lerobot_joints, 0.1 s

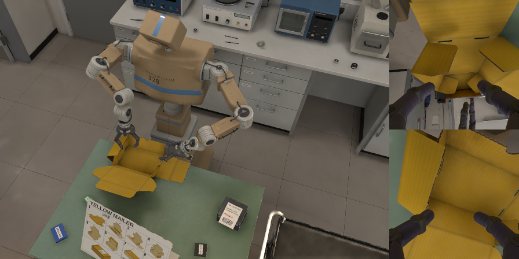R joints 115 0 -115 81 -64 18 62, 460 -70 993, 17 5 -98, -35 94 -1, 55, tips 0 -36 146, 0 35 147. L joints 85 46 -95 98 -40 23 -33, 422 115 966, 2 -76 -65, 100 -1 4, 59, tips 0 41 146, 0 -35 146. Torso joints 517. Base. Camera 1348 585 2506, -58 -19 -79, -32 95 1
{"right_j1.pos": 115.3, "right_j2.pos": 0.5, "right_j3.pos": -115.2, "right_j4.pos": 81.4, "right_j5.pos": -64.2, "right_j6.pos": 18.0, "right_j7.pos": 62.0, "right_grip.pos": 44, "right_thumb_x.pos": 0.0, "right_thumb_y.pos": -36.2, "right_thumb_z.pos": 146.2, "right_index_x.pos": 0.0, "right_index_y.pos": 35.4, "right_index_z.pos": 146.6, "left_j1.pos": 85.0, "left_j2.pos": 46.1, "left_j3.pos": -94.8, "left_j4.pos": 97.9, "left_j5.pos": -39.8, "left_j6.pos": 22.9, "left_j7.pos": -33.1, "left_grip.pos": 47, "left_thumb_x.pos": 0.0, "left_thumb_y.pos": 41.0, "left_thumb_z.pos": 146.2, "left_index_x.pos": 0.0, "left_index_y.pos": -34.8, "left_index_z.pos": 146.3, "t1.pos": 517.1, "forward.pos": 0.0, "left.pos": 0.0, "turn_left.pos": 0.0}

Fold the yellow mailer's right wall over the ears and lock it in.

{"right_j1.pos": 114.5, "right_j2.pos": -2.9, "right_j3.pos": -115.5, "right_j4.pos": 77.0, "right_j5.pos": -61.9, "right_j6.pos": 19.0, "right_j7.pos": 56.8, "right_grip.pos": 44, "right_thumb_x.pos": 0.0, "right_thumb_y.pos": -36.4, "right_thumb_z.pos": 146.2, "right_index_x.pos": 0.0, "right_index_y.pos": 35.8, "right_index_z.pos": 146.7, "left_j1.pos": 83.8, "left_j2.pos": 43.9, "left_j3.pos": -97.9, "left_j4.pos": 88.6, "left_j5.pos": -41.6, "left_j6.pos": 26.4, "left_j7.pos": -38.2, "left_grip.pos": 61, "left_thumb_x.pos": 0.0, "left_thumb_y.pos": 47.0, "left_thumb_z.pos": 145.8, "left_index_x.pos": 0.0, "left_index_y.pos": -45.5, "left_index_z.pos": 146.6, "t1.pos": 517.1, "forward.pos": 0.0, "left.pos": 0.0, "turn_left.pos": 0.0}
